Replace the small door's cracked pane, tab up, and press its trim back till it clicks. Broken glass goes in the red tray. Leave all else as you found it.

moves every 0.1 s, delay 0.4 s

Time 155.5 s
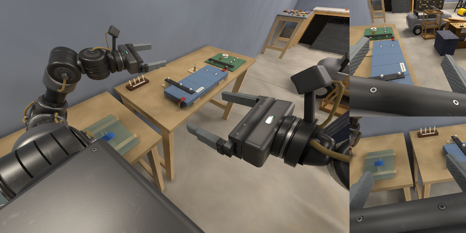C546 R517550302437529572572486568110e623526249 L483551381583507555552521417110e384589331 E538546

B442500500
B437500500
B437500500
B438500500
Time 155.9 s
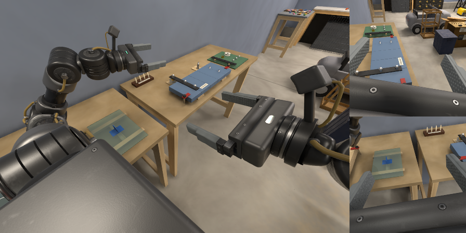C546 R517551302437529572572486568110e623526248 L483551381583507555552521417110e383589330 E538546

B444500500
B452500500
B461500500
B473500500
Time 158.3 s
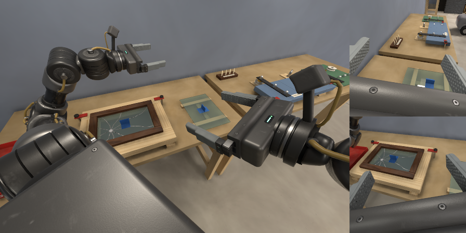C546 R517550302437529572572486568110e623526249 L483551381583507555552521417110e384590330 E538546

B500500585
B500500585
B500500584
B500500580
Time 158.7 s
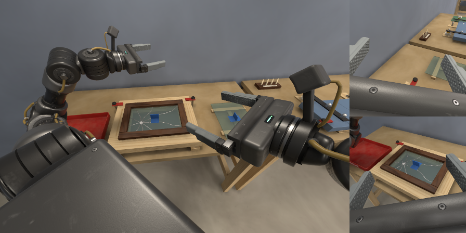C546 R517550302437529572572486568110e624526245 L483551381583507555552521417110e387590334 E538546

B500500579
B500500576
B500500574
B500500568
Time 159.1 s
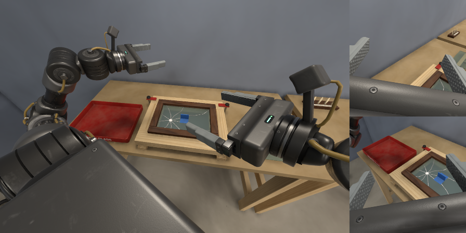C546 R517550302437529572572486568110e623526249 L483551381583507555552521417110e384590330 E538546

B500500565
B500500560
B500500555
L501499500 B500500548
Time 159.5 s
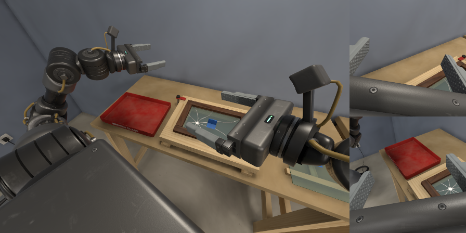C546 R517550302437529572572486568110e624526246 L483551381583507555552521417110e387590333 E538546

R501500499 B500500543
B500500536
L501500499 B500500530
B500500523
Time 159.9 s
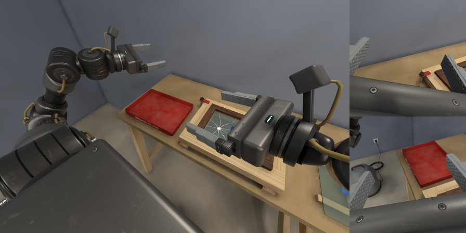C546 R517550302437529572572486568110e624526247 L483551381583507555552521417110e386590332 E538546

L501500500 B500500516
R502500500 L502500500 B500500509
hold
hold
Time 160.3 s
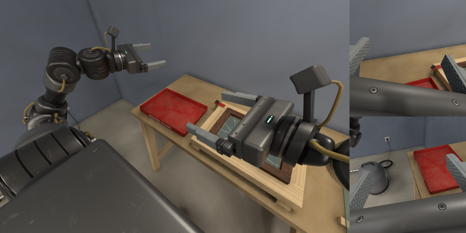C546 R517550302437529572572486568110e624526248 L483551381583507555552521417110e385589332 E538546

R500499499
hold
hold
hold
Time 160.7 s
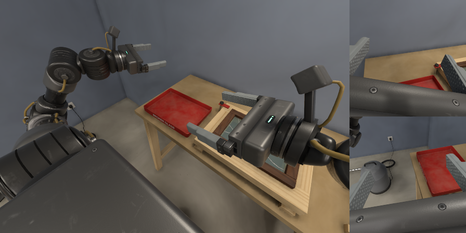C546 R517550302437529572572486568110e624526249 L483551381583507555552521417110e384589331 E538546

hold
E495501
E474503
E442506
E409509
E387511
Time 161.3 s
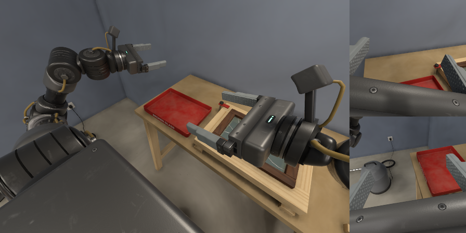C546 R517550302437529572572486568110e624526249 L483551381583507555552521417110e384589331 E538546

E383512
E397511
E428508
hold
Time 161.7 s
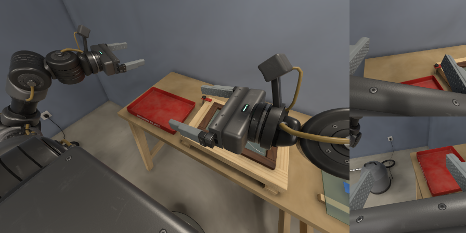C547 R502550304424529559558486581110e617525273 L454550375571507570567521429110e366589307 E527547

hold
hold
hold
hold
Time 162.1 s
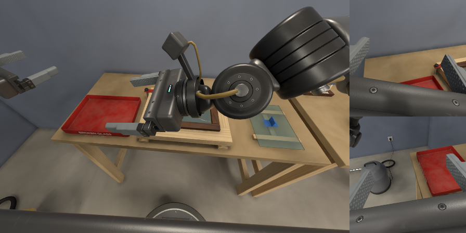C550 R469549299406529520516486598110e586524321 L395549341533507594592521466110e346588241 E501550

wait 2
Le501504504
Le504509511
Le506513517
Le507514519
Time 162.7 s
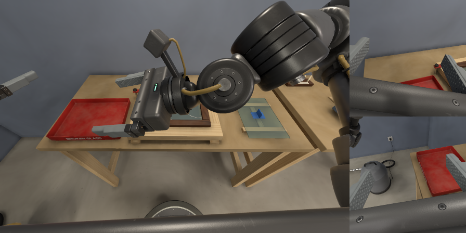C550 R465549297405529514511486598110e581524326 L388549335528507596593521471110e345588233 E498550

Le508513520
R501501502500500500460 L503500500500501500460e507510519
R503503508500500499460 L510502500498502501460e501502513
R505506517499500497460 L520506501497505503460
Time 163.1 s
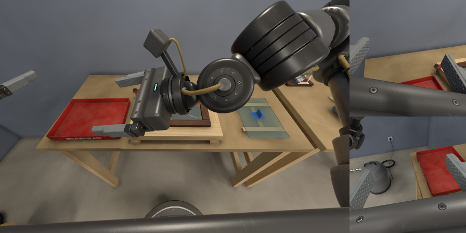C550 R465549297405529514511486598110e581524326 L388549335528507596593521471110e347591236 E498550

R509510528498499495460 L536509502494509505462
R512513536498499494468 L549513503493513506500
R514515541498499494500 L556514503492515507500
R513515541498499494500 L557515503491516507500
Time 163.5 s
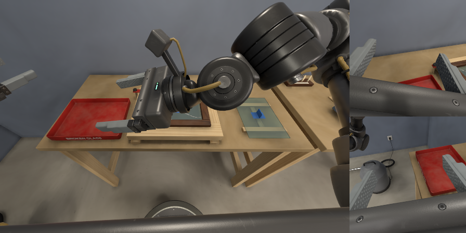C550 R466549299406530514511486598093e582525326 L391550335530508595593521469084e349595244 E498550

R512515540498499493500 L555515501491515506500e495465528
R512514539498500493500 L553515501492515506500e504478541
R512514539498500494500 L554515501492515506500
R513515541498500494500 L556515502491516507500e517485558
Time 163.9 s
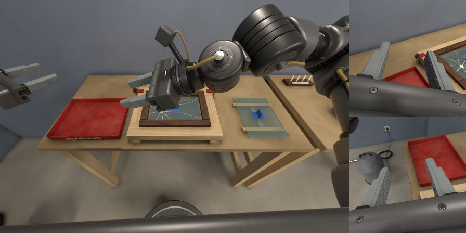C550 R470554311408537513509488599054e591534326 L407554336542518589585525454053e345585247 E498550

R513516542498499493500 L558515502491516507500e520481557
R514515542498499493500e501497499 L557515501491516507500e523480554
R513515540498499493500 L555515500491516507500e527478551
R513514541498500493500 L555514500491516507500e531478550
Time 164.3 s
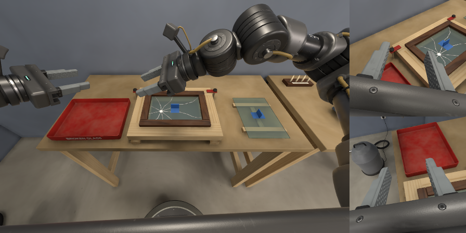C550 R475561329412546510506490599054e597539325 L432561337558534574570525433053e346574263 E498550

R513515541498500493500 L555515500491516507500e534477547
R513515542498500493500 L555516500491515507500e540484547
R513515542498499493500 L555515500491515507500e542486544
R513515541498499493500 L555515500491515506500e544485540
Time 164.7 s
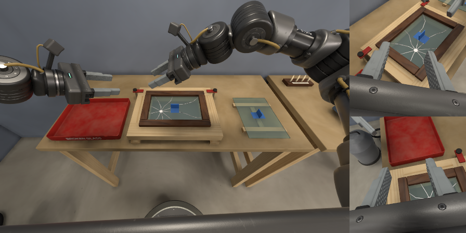C550 R480567346417555507504493600054e598540325 L454567337568549554551522417053e355567285 E498550

R513515541498500493500 L554514500491515506500
R513514541498500493500 L553513500492515507500e550484534
R513515541498500493500 L552514500492515507500e550482530
R512514539498499493500 L548513500493514506500
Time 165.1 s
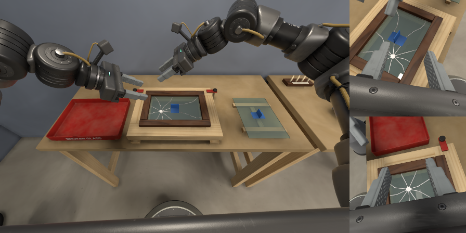C550 R485572361421562505502496600054e594538326 L473573337572560535533516407053e371559303 E498550

R510511531499500494500 L537510500494511504500
R506507522500500496500 L524506499496507503500
R503503511 L511502499
L504500499
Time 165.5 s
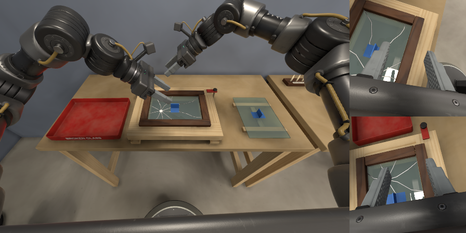C550 R491579379428570501501499600054e584534328 L497579338570570510509505400053e390552317 E498550

L500500500500500500500
hold
hold
R502508500500500499500 L498507499500500501500
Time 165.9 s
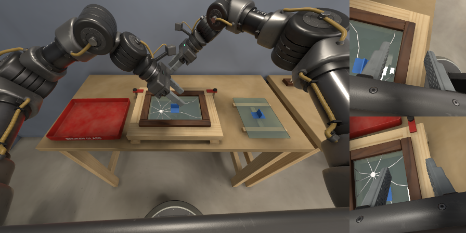C550 R494581387432573500500500600054e573531329 L506581337568573500500500400053e403550322 E498550

R504518498500500497500 L495517498500500504500
R508534497500501495500 L491533497500500507500e497503500
R511546497500501493500 L489546496500501510500e499503500
R512553497500500493500 L488553496500501510500e500510500
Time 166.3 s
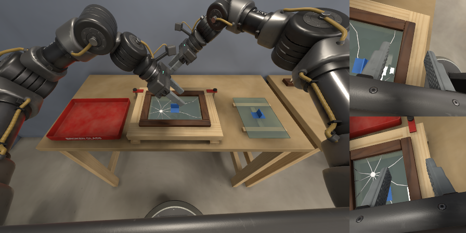C550 R494582387432573500500500600054e573531329 L506582337568573500499500400053e403550322 E498550

R509552497500500494500 L490553497500500508500e501518500
R505543498 L494543498e501521500
R502535498 L497534498500500502500
R501523500 L499523500
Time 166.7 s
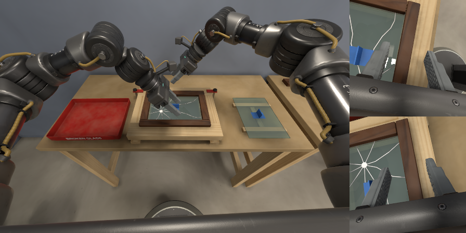C550 R497596386437578501501500600054e574536330 L503596336560580499499500400053e403551322 E498550

R500516500 L500517500
R500509500 L500509500
hold
L500500500
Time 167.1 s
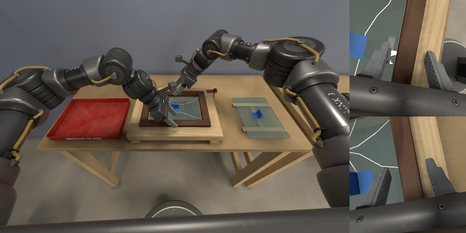C550 R499613385441580501501500600054e575545331 L500613335555583499499500400053e403560322 E498550

R500500499500500500460 L500500500500500500460
R500500500500500500460 L500500500500500500460
R500500500500500500460 L500500500500500500460
R500499500500500500460
R500499500500500500463 L500500499500500500462
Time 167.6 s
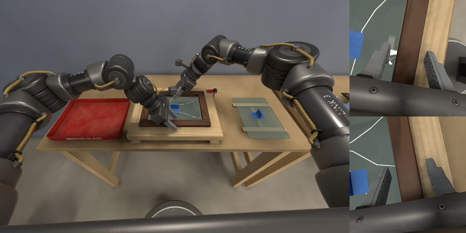C550 R499616385441580501501500600054e575548331 L500616336555583499499500400053e403563322 E498550

R500499500
L500499500
R500496500 L500496500
R500492500 L500493500
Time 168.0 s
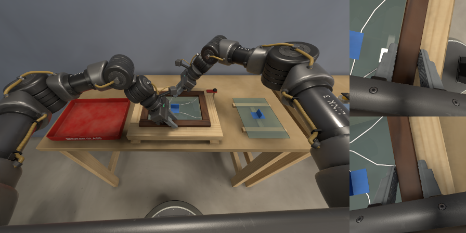C550 R499616385441580501501500600031e575548331 L500616335555583499498500400031e403563322 E498550

R500488500 L500488500
R501486499 L500484500
R500488499 L500487500
R501491500 L500491500
hold
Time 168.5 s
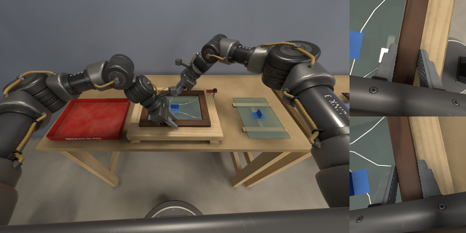C550 R499615385440580500501500600031e575547331 L500616335555583499499500400031e403563321 E498550

R500498500 L500498500
L500499499
hold
hold
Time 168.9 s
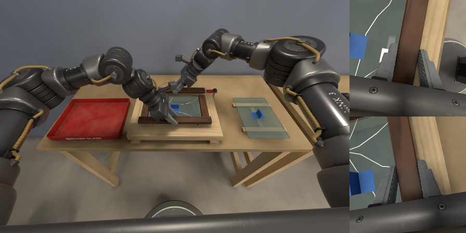C550 R499611385441580501501500600031e575545331 L500611336555583499499500400031e403559322 E498550

R500499505 L500500494
R500500511 L499500488
R500500518 L499500481
R499501520500500499500 L499501478
R500503516 L500504483
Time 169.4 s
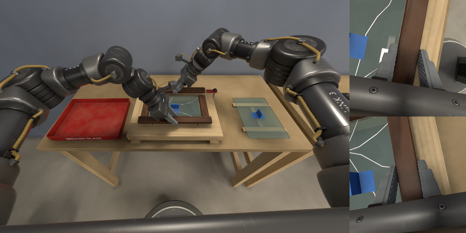C550 R499611385441580501501500600031e575544331 L501610335555583499499500400031e403559322 E498550

R500506509 L500507490
R501508504 L501508496
R501507502500500500521 L501507499500500500521
R500504500
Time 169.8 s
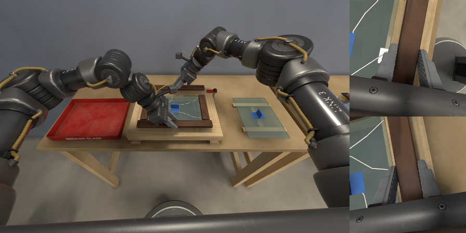C550 R499611391441581500501500600031e567544332 L500611329555583499499500400031e402560322 E498550

hold
hold
hold
hold
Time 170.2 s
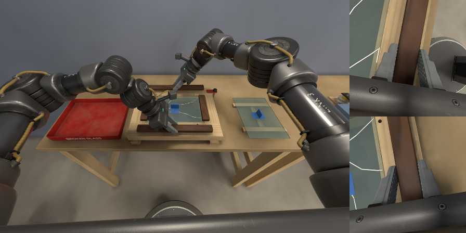C550 R499614394441581500501500600031e562546332 L500614327555583499499500400031e402562321 E498550

R500499500 L500499500
R500492500 L500492499
R500482499500501500500 L499482500500499500500
R503469497500504500500 L497470503500496500500
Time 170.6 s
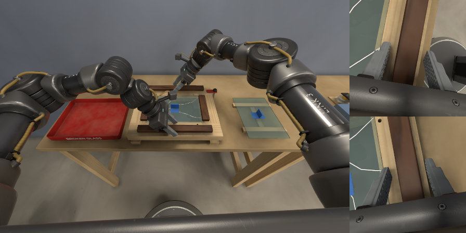C550 R499614394441581500501500600052e562546332 L500614327555583499499500400052e402562321 E498550

R506462494500508500500 L495463506500492500500
R510467490500513500500 L491468510500487500500
R513479487500517500500 L488479514500482500500
R515489487499520500500 L486489517500480500500e489485496
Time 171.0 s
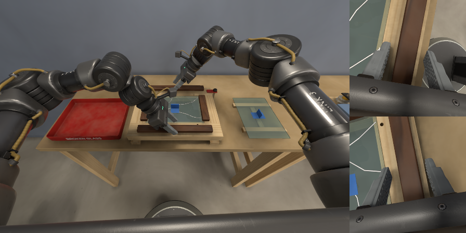C550 R499611394441581500501501600052e563545332 L500611327556583499499500400052e402560321 E498550

R515494487499520500500 L485494517500480500500e490480495
R515496487499520499500 L485496516500480500500e491480495
R515496486500520499500 L485496516500480500500
R515496485500520500500 L485496516501480500500
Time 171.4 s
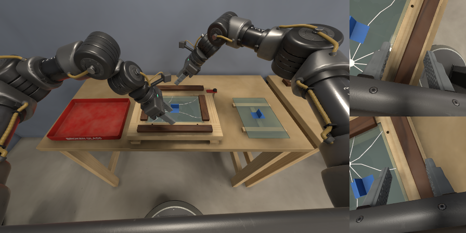C550 R503598390443581512521500598052e577538330 L496598332555583511520500402052e399552321 E498550

R515496486499520500500 L484496516501480500500e498479496
R516498486499520499500 L484497516500480500500e499477496
R516496486499520499500 L484496516500480500500e500475496
R516496485499520499500 L483497515500480500500e504478497
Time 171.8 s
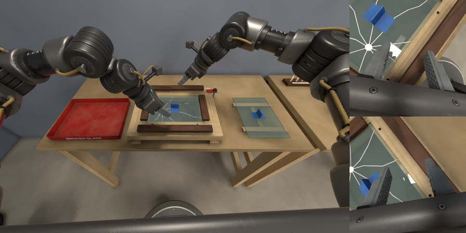C550 R508597385448582526545501589052e591539327 L491597337551583523543499410052e396545319 E498550

R516496485499520499500 L484496515500480500500e507479498
R516497485500520499500 L484496515500480500500e508475497
R516497485500520500500 L483496516500479500500e510475497
R516497485499520500500e497481497 L483496515500480500500e511477497
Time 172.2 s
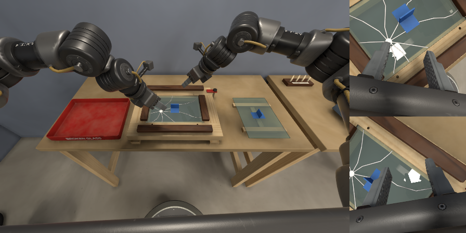C550 R516595379459582540571501571052e598538324 L484595345541583538569500427052e395537318 E498550

R517496485499520499500e492470495 L484496514500480500500e513476497
R517496485499521499500e488462494 L483496515501480500500e515474496
R516496484499520499500e485461493 L483496514501480501500e517473496
R517496484499520499500e482460492 L483496514500480501500e518475496
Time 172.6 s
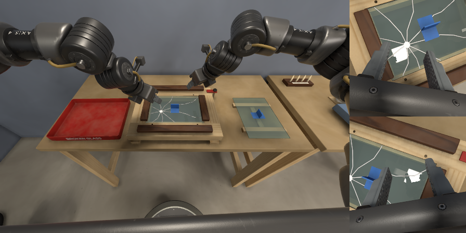C550 R522594373471582549587501549052e600535323 L477594351529583548586499450052e397527316 E498550

R517496484499520499500e479461491 L484496514500480500500e519476496
R516497486500518499500e479465490 L485497512500482500500e516482497
R512497488500515499500e481472491 L488497509500486500500
R507498493499509500500e488484494 L493499505500491500500
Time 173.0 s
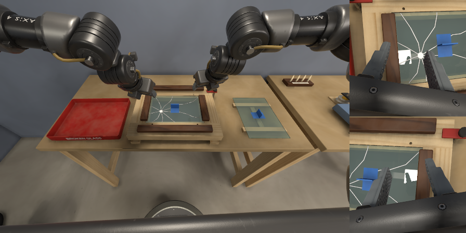C550 R529592366487583554597501523052e596522321 L471592357514583555597500475052e403518315 E498550

L497499502
hold
R500501500500500500500
hold
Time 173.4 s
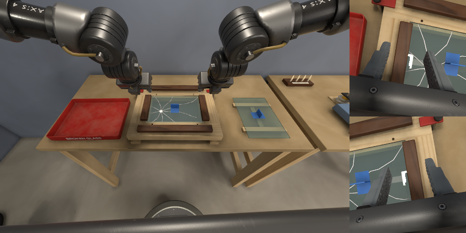C550 R534591361500583556600500500052e589508317 L465591361502583556600500497052e409511314 E498550

hold
R500506500 L500506500
R500514500 L501514500
R500527500 L501527500
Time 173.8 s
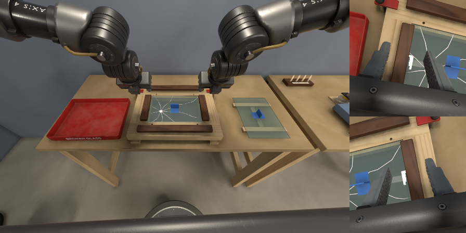C550 R534591361501583555600500499052e588506316 L465591362501583556600500499052e409510314 E498550

R500536500 L500536501
R500539500 L499539500
R499536500 L500536500
R499529499 L500529499
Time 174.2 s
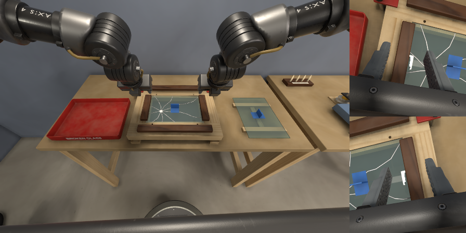C550 R534594361501583556600500499052e587508318 L465594362501583556600500499052e410512315 E498550

R500522499e495513506 L500521499e503513505
R501516499e496509504 L500516499
R500512500 L500512500
R500507499 L500507500
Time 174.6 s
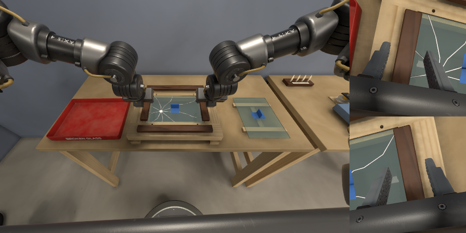C550 R534609361501583555600500499052e585518323 L465609362501583556600500499052e411522319 E498550

R500503500
hold
R500499500500500500460 L500500499500501500460
R500499500500500500460 L500500499500501500460
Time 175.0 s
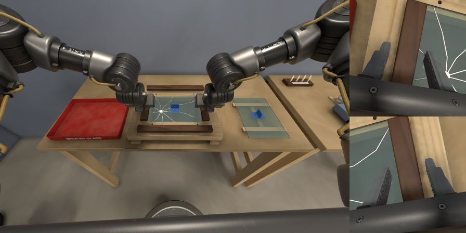C550 R534616361501583555600500499052e584523325 L465616362501583556600500499052e412527321 E498550

R500500500500500500460 L500500500500500500460
R500500500500500500460 L500500500500500500460
hold
hold
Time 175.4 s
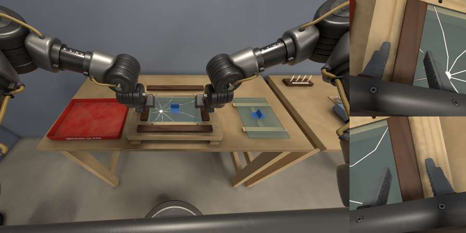C550 R534616361501583555600500499048e584524325 L465616362501583556600500499048e412528321 E498550

L500499500
R500497500 L500496500
R500493500 L500493500
R500489500 L500488500
R500485499 L500486500
R500489499 L500489500
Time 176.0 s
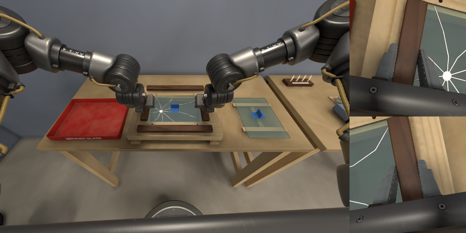C550 R534616361501583555600500499031e584524325 L465616361501583556600500498031e412528321 E498550

R500491500 L500491500
hold
L500498500
hold
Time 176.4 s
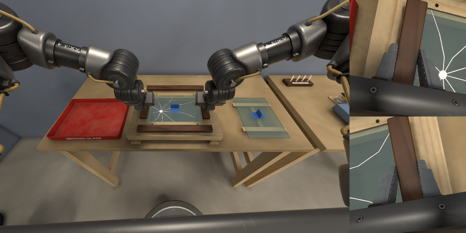C550 R534613361501583555600500499031e584522325 L465613362501583556600500498031e411525321 E498550

hold
hold
R506500500 L494500500
R513499500 L487500499
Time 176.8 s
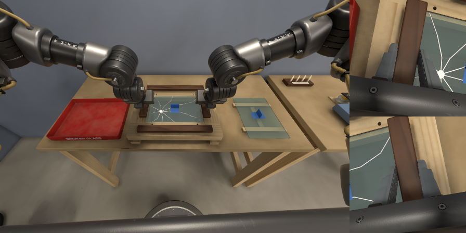C550 R534610361501583555600500499031e585520324 L465610362501583556600500498031e411524320 E498550

R520500500 L480500499
R523501499 L477501499
R518505499 L482504500
R511507500 L490507500
R504508500 L496508500
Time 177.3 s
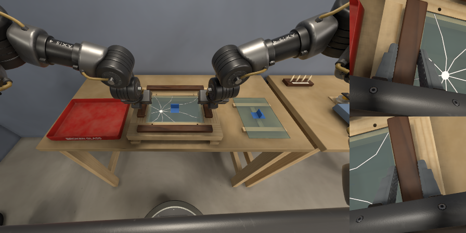C550 R538610361501583555600500499031e587520323 L462610362501583556600500498031e408524319 E498550

R501507500500500500521 L499507500500499500521
R500504500 L500504500
hold
hold
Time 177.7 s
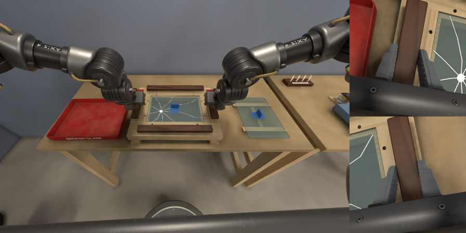C550 R544612361501583555600500499031e595522321 L455612362501583556600500498031e401526318 E498550

hold
hold
R500499500 L500499500
R500493500 L500492500
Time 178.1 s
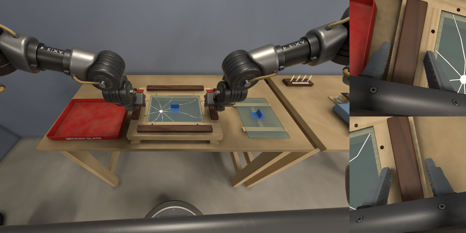C550 R544614361501583555600500499052e595524322 L455614362501583556600500499052e401527318 E498550

R500485500 L501482500500501500500e500484495
R500477499 L504470500500504500500
R502473499500500500497e502478490 L508463500500508500497
R507473499500500500497 L514468500500513500500
R513476499 L519480500500518500500
R521485499 L522491501500520500500
